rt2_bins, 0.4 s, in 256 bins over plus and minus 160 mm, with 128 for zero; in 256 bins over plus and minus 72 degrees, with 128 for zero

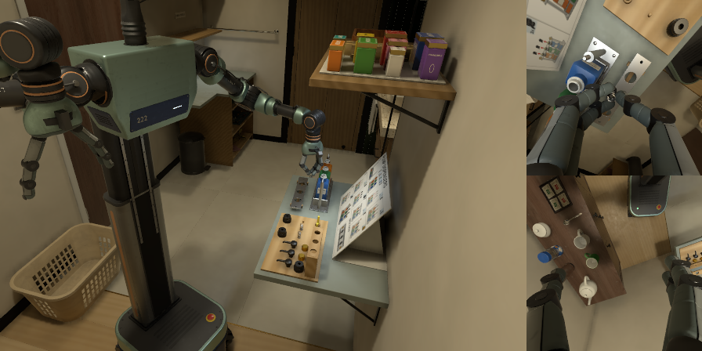R 331 -394 551, 0 0 -100, 0 100 0, 126, tips 0 -75 146, 12 74 147, -12 74 147. L 411 511 172, 3 4 -100, -66 -75 -5, 0, tips 0 9 145, 12 -9 147, -12 -6 146. Base. Camera 940 -649 882, -48 72 -51, 82 57 3

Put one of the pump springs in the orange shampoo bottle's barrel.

0 128 128 128 128 128 128 0 128 128 128 128 128 128 128 128 128 122 202 141 128 128 142 255 128 128 128 128 128 128 128 128 128 128 128 128
